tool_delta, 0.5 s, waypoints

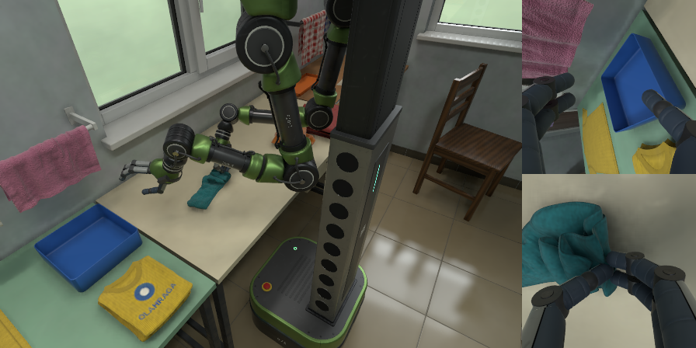R -180 795 1036, -3 100 -6, 49 7 87, 0, tips 0 -4 141, 12 6 144, -12 7 145. L -397 603 730, -89 44 8, 45 88 14, 70, tips 0 44 146, 12 -44 147, -12 -43 147. Base. Camera 979, -2 62 78, 100 3 0

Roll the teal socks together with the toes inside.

R499494492t500517491i500486493m500484492 L500500500500500500499t500500500i500500500m500500500 B500500500
